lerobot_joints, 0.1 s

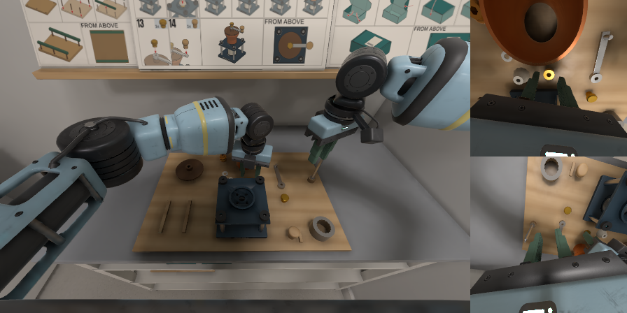R joints 128 45 -97 104 101 -91 34, 486 -219 1034, -1 0 -100, -43 91 1, 26. L joints 109 0 -94 68 88 -85 -127, 526 -49 908, -1 0 -100, -25 -97 0, 36. Torso joints 438. Base. Head 0 46. Camera 177 0 1350, 70 0 -72, 0 -100 0
{"right_j1.pos": 127.6, "right_j2.pos": 45.1, "right_j3.pos": -97.0, "right_j4.pos": 104.4, "right_j5.pos": 101.2, "right_j6.pos": -90.8, "right_j7.pos": 33.6, "right_grip.pos": 23, "left_j1.pos": 109.1, "left_j2.pos": 0.3, "left_j3.pos": -94.4, "left_j4.pos": 68.1, "left_j5.pos": 88.4, "left_j6.pos": -84.6, "left_j7.pos": -126.6, "left_grip.pos": 33, "t1.pos": 437.5, "forward.pos": 0.0, "left.pos": 0.0, "turn_left.pos": 0.0, "pan.pos": 0.0, "tilt.pos": 45.7}

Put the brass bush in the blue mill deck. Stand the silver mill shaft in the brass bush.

{"right_j1.pos": 125.8, "right_j2.pos": 46.1, "right_j3.pos": -95.9, "right_j4.pos": 98.7, "right_j5.pos": 99.2, "right_j6.pos": -92.1, "right_j7.pos": 10.6, "right_grip.pos": 23, "left_j1.pos": 109.1, "left_j2.pos": 0.3, "left_j3.pos": -94.4, "left_j4.pos": 68.2, "left_j5.pos": 88.4, "left_j6.pos": -84.6, "left_j7.pos": -126.7, "left_grip.pos": 33, "t1.pos": 437.7, "forward.pos": 0.0, "left.pos": -0.1, "turn_left.pos": 0.0, "pan.pos": 0.0, "tilt.pos": 45.6}
